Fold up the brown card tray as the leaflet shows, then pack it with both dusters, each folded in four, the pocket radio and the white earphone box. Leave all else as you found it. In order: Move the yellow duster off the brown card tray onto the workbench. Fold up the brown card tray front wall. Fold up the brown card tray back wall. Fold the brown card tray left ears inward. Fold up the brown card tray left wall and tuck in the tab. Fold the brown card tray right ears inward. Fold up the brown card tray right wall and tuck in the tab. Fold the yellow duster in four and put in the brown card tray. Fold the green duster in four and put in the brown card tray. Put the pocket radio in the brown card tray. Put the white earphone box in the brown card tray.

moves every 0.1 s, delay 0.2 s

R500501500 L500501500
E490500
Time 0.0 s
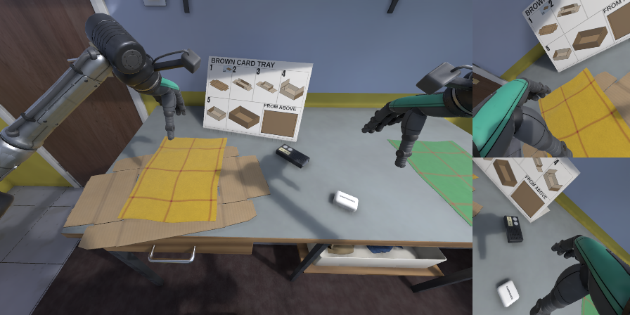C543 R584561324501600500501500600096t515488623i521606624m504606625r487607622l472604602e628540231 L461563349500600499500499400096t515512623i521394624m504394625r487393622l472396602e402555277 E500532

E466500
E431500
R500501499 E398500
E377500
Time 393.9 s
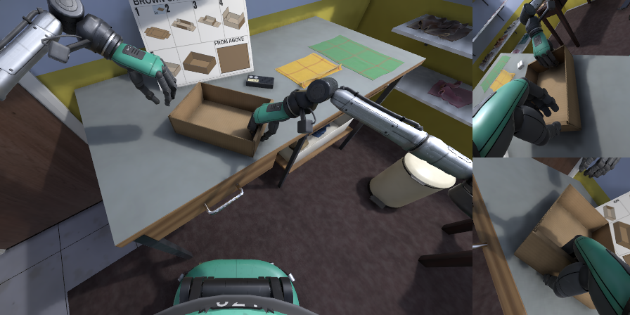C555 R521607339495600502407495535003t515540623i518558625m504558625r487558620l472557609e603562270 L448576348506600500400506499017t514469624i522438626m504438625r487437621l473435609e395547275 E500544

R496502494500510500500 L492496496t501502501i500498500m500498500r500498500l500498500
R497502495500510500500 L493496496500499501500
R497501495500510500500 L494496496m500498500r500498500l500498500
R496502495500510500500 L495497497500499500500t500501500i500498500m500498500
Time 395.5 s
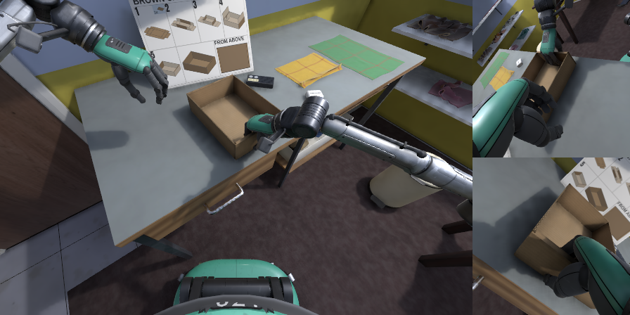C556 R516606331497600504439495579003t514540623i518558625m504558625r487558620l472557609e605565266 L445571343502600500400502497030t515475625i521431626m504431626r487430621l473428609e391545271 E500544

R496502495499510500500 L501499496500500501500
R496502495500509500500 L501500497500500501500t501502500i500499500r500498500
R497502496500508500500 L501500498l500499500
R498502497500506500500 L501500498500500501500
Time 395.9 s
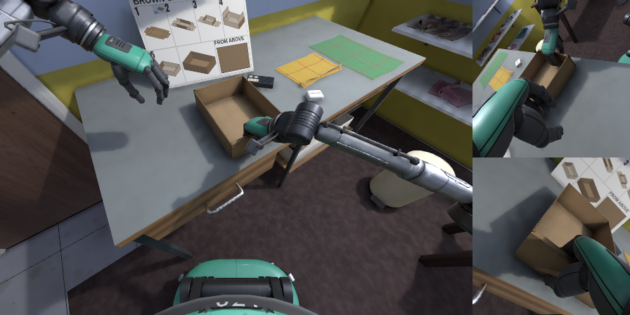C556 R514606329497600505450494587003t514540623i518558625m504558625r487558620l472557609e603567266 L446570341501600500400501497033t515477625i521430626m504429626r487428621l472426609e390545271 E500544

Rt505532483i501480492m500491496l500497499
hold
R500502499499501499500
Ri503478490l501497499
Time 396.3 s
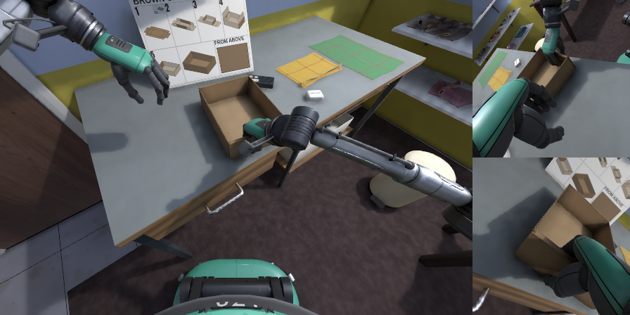C556 R513606328497600505455494589003t514540623i517558625m504558625r487558620l471556609e602568266 L446570341500600500400500497034t515478625i521429626m504429626r487428621l472426609e390545271 E500544

R500502500500501500500
hold
Ri501480491r500499500
hold
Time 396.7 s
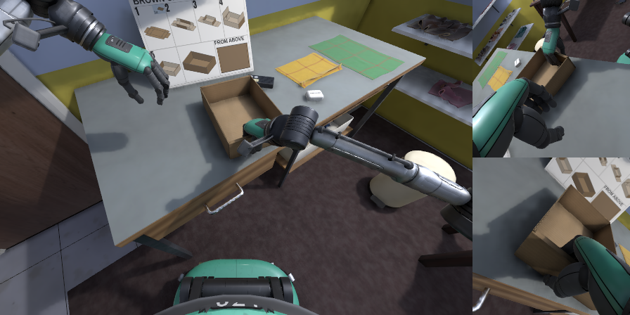C556 R513606328498600505456495589003t514540623i518558625m504558625r487558620l471556609e602568266 L446570341500600500400500497034t515478625i521429626m504429626r487428621l472426609e390545271 E500544

hold
L500501499
Ri503479491r500498500
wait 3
R501502500500499500500
R501502500500497500500
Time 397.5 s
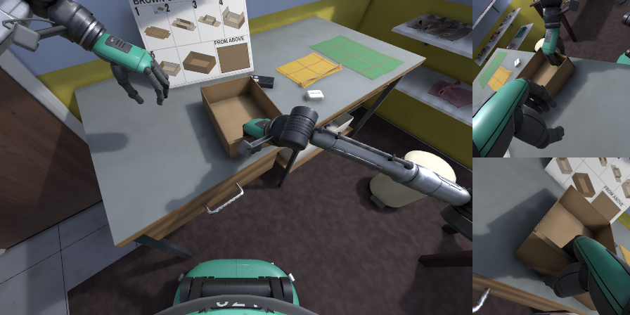C556 R513606328498600505455495589003t514540623i517558625m503558625r487557621l471556609e602568266 L446570341500600500400500497034t515478625i521429626m504429626r487428621l472426609e390545271 E500544

R501502501500496500500
R501502501500495500500t505532483i503478490r500498499
R502501502500495499500
R502501502500494499500
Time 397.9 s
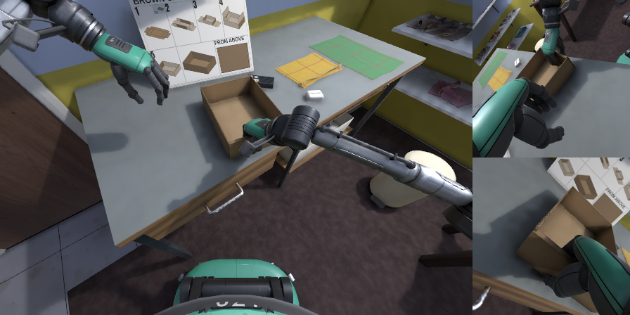C556 R514606328497600505451495587003t514540623i517558625m503557625r487557621l471555609e603567266 L446570341500600500400500497034t515478625i521429626m504429626r487428621l472426609e390545271 E500544

R501501502500494500500i501479491l501499500
R501502502500494500500t502532483r501498500
R501502502500494500500i498481492
R501502501500494500500t497533482i493487495
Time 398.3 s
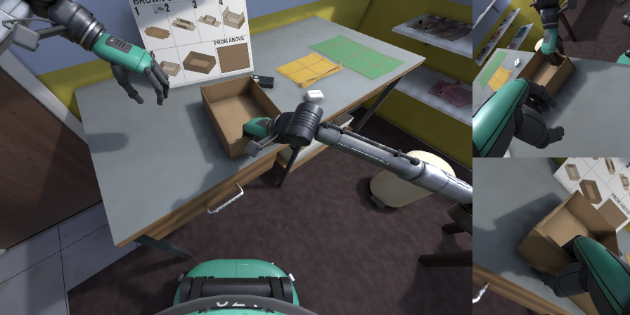C556 R514606329497600504445495583003t519539624i525558626m504556624r487555620l472553608e604566266 L446570341500600500400500497034t515478625i521429626m504429626r487428621l472426609e390545271 E500544

R501502501500495500500t496534482r500498500 L500501500
R501502501500497500500t497532483i497482492m501494497r500497499
R500503501
R500503500500499500500i497480492r501496498
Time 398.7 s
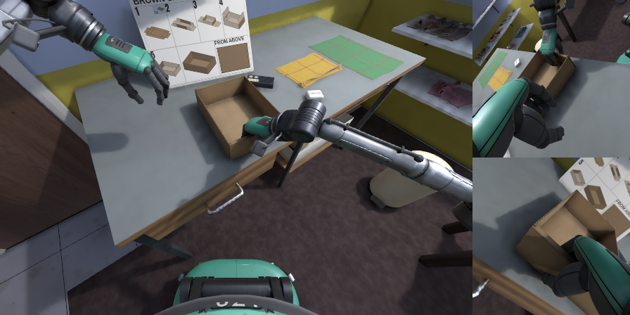C556 R514606329497600504439495579002t519541623i523560626m503557625r488555621l472553608e604565266 L446570341500600500400500497034t515478625i521429626m504429626r487428621l472426609e390545271 E500544

hold
L500501500
hold
Rt498524489i497485494m500494497r500498499
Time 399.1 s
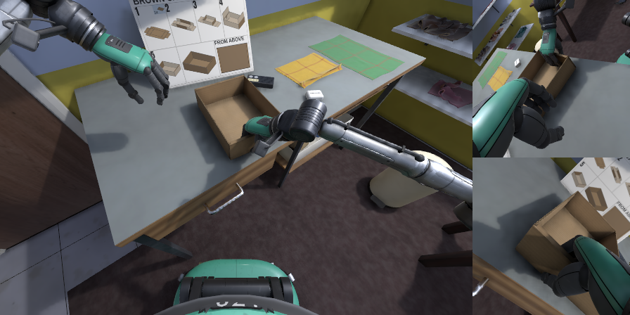C556 R514606329497600504438494578003t519541623i523560626m504557625r488554620l472553608e604565266 L446569341500600500400500497034t515478625i521429626m504429626r487428621l472426609e390545271 E500544

Rt498508497i499495498m500498499r500499500
R500502500t500499500i501500500m500501500r500501500
Rt500499500i501501500l500502500
Rt500499500i501502500m500502500r500502500l500503500
R500501500t499499500i500502500m500502500r500503500l500503500
Rt499498500i500503500m500503500r500503500l500503500
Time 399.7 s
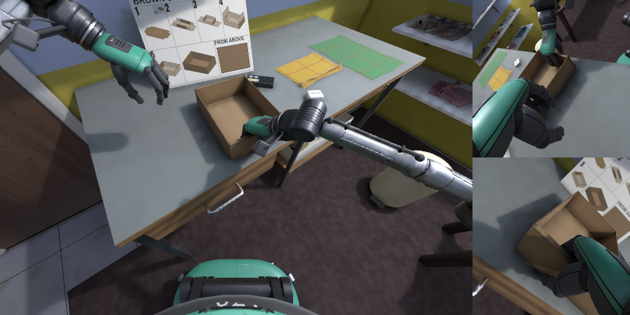C556 R514606329497600504438495578007t519538624i523561626m504558625r488555620l473555608e604565266 L446570341500600500400500497034t515478625i521429626m504429626r487428621l472426609e390545271 E500544

Rt498493500i499504500m500504500r500505500l500508500
Rt497493500m500503500r500505501l499508501
Rt497495500i498501499l500507501
Rt498496501i499501500m500503501r500505501l500505501
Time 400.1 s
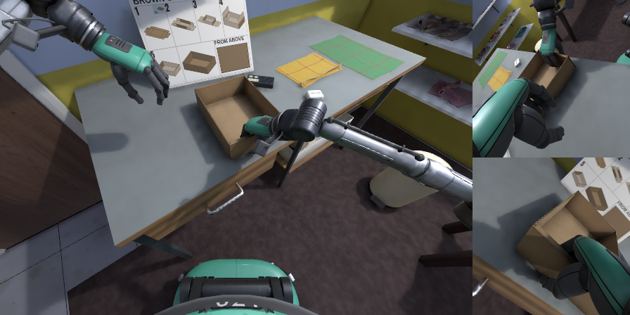C556 R514606329497600504438495578016t517533624i523565626m504562625r488560621l472562609e604565266 L446570341500600500400500497034t515478625i521429626m504429626r487428621l472426609e390545271 E500544

Rt499497501i499500500r500504500l501504500
R500500500t499496500i499502500m500504500r500505500l500504500
Rt500496500i499503500m500504500r500505500l500505500
hold
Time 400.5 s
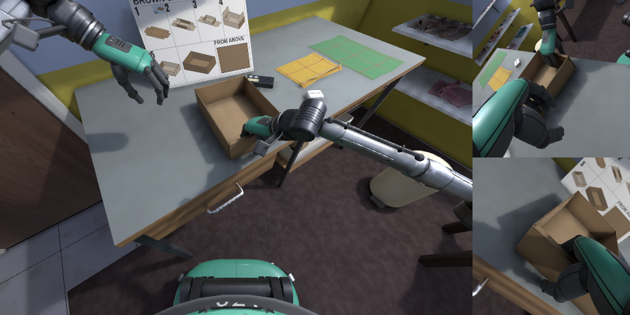C556 R514606329497600504438495578022t515528625i521566626m504565625r488566621l473568609e604565266 L446570341500600500400500497034t515478625i521429626m504429626r487428621l472426609e390545271 E500544

Rt500498500
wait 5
R500500499
hold
R500500499
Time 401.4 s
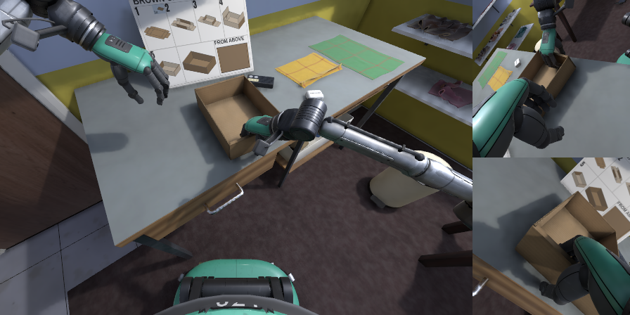C556 R514606329497600504438495578028t515525624i521569626m504568625r488569622l472571609e604565266 L446570341500600500400500497034t515478625i521429626m504429626r487428621l472426609e390545271 E500544

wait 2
R500499500
R500496500t500499500m500501500r500501500l500501500
R500492499
R500489499t500498500i500502500m500502500r500502500l500502500
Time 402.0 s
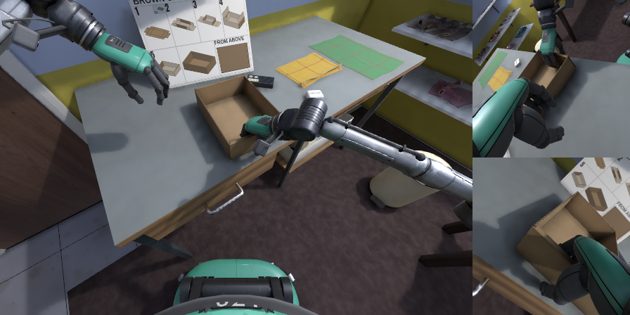C556 R514605329497600504438495578028t515525624i521569626m504568625r488569622l472571609e604565266 L446570341500600500400500497034t515478625i521429626m504429626r487428621l472426609e390545271 E500544

R500485500t500498500
R500483500t500498500i500502500m500502500l500502500 L501501500
R500482500t500498500r500501500 L504501502
R500482499t500498500i500502500m500502500r500502500l500502500e501490505 L507502504500501500500t500501500i500498500m500498500r500499500l500499500
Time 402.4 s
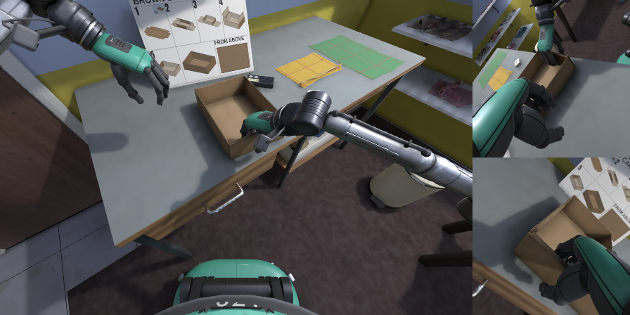C556 R514600329497600504438495578032t515524624i521570626m504570625r488571622l472573609e605563267 L446570341500600500400500497034t515478625i521429626m504429626r487428621l472426609e390545271 E500544

R500481500t500498500 L512503508
R501481500t500498500i500502500m500502500r500502500l500502500 L517504511500501500500
R500481500 L521504514500501500500t500501500r500499500l500499500e515498516
R500481500t500498500i500502500m500502500r500501500l500502500 L523504515500502500500t500502500i500499500m500499500r500499500l500498500
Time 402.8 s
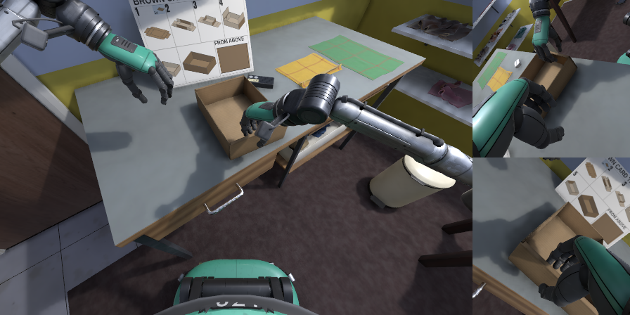C555 R514592329497600504438495578036t515522624i521572626m504572625r488573622l472575609e605560269 L450570343500600500400500498037t515479625i521427626m504427626r487427621l473425609e394546275 E500544

R499482500500498500500r500501500 L524505515r500499500
R497484499500495499500 L526505515501501500500r500499500
R494487500499492499500 L528505515
R492491500499489499500 L529505515
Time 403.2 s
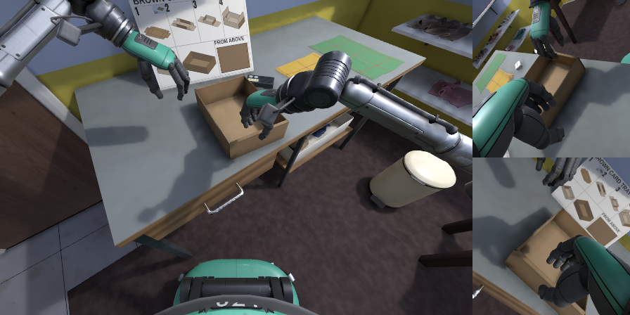C556 R514584329497600504436495577039t515520624i521574626m504574625r488574622l472577609e604557271 L459572349500600499400500500039t515480625i521426626m503426626r487426621l473423609e402545282 E500544

R491494501499486499500 L530505515
R490496501499484499500 L531505515
R489496500499483499500 L531505514
R489497500499483499500 L530505514
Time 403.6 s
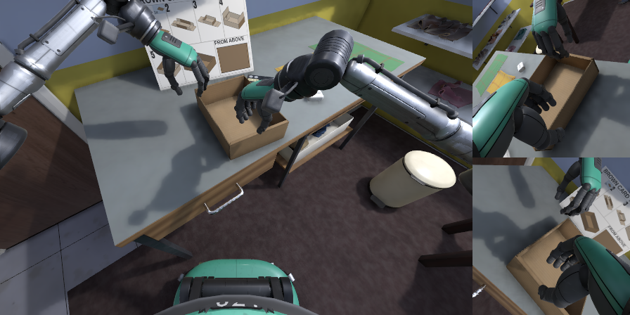C556 R511580329498600502424497565040t515520624i521575626m504574625r488575622l472577609e601556275 L471574356500600500400500500040t515481625i521426626m503426626r487425621l473423609e412545288 E500544

R490498500500483499500 L530505512
R490498500500483499500 L529505510
R491499500500483499500 L527504507e521493508
R491500500500483499500 L524503504
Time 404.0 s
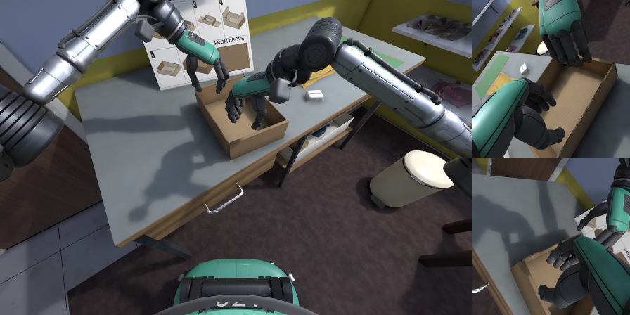C556 R506578330499600501410499545040t515520624i521575626m504574625r488575622l472577609e596555279 L484576361500600500400500500040t515481625i521426626m503426626r487425621l473423609e424544293 E500544

R492500500500482500500 L522503502
R493501500500482500500 L522503501
R494501500500484500500 L520502501
R494501500500486500500 L517502501
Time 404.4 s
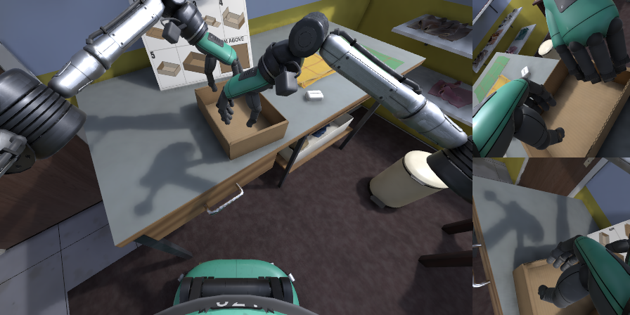C555 R503578330500600500402500520040t515520624i521575626m504574625r488575622l472577609e591555282 L494577363500600500400500500040t515481625i521426626m503426626r487425621l473423609e431542295 E500544

R496500500500490500500 L512502500
R497500499500493500500 L508501499
R499501500 L504501499
L502501500500501500500
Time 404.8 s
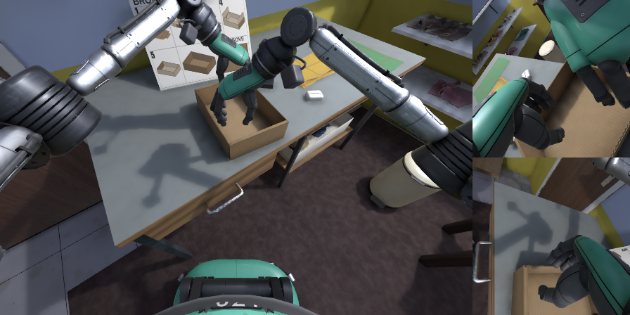C556 R501578330500600500400500502040t515520624i521575626m504574625r488575622l472577609e588555284 L500577363500600500400500500040t515481625i521426626m503426626r487425621l473423609e435542296 E500544

hold
hold
hold
B501496506
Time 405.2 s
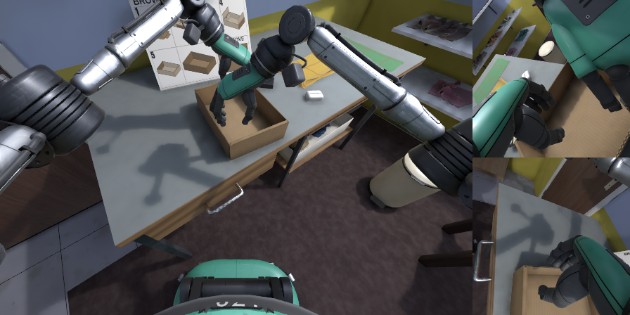C556 R501578330500600500400500501040t515520624i521575626m504574625r488575622l472577609e587555284 L501577363500600500400500501040t515481625i521426626m503426626r487425621l473423609e436542296 E500544

B504490518
B508483533
B511477545
B513471557
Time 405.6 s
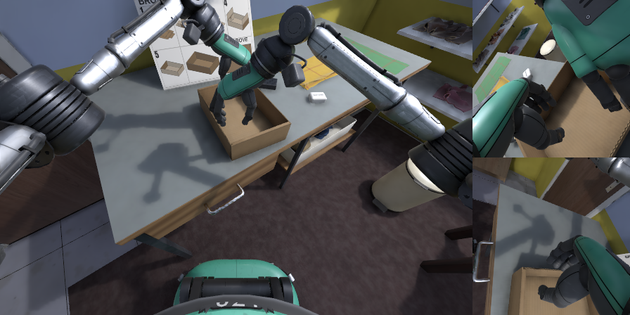C555 R501578330500600500400500501040t515520624i521575626m504574625r488575622l472577609e588555285 L501577363500600500400500501040t515481625i521426626m503426626r487425621l473423609e436542296 E500544

L500501500 B516466566
B518462573
B519460577
B519460579
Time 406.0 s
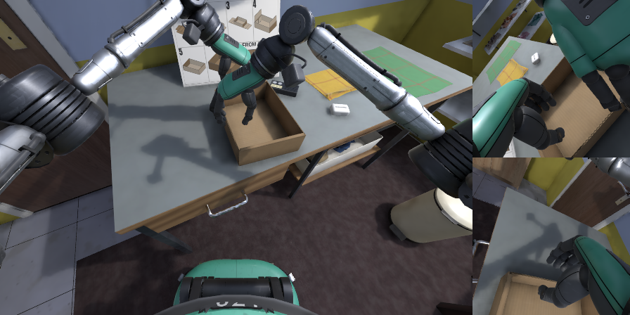C555 R501578330500600500400500501040t515520624i521575626m504574625r488575622l472577609e588555285 L501577363500600500400500501040t515481625i521426626m503426626r487425621l473423609e436542296 E500544

B520460579
B519461575
B517465569
B514469560
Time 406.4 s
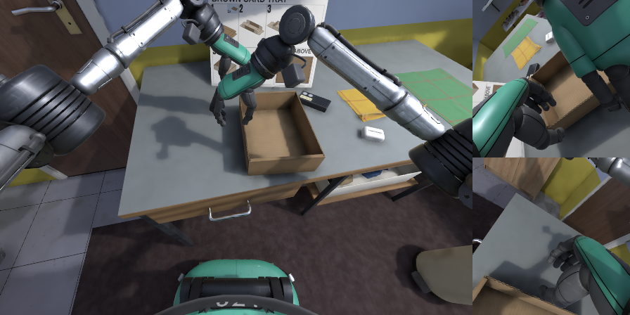C555 R501578330500600500400500501040t515520624i521575626m504574625r488575622l472577609e587555285 L501577363500600500400500501040t515481625i521426626m503426626r487425621l473423609e435542296 E500544

B511475549
B508481537
B505488523
B502494510
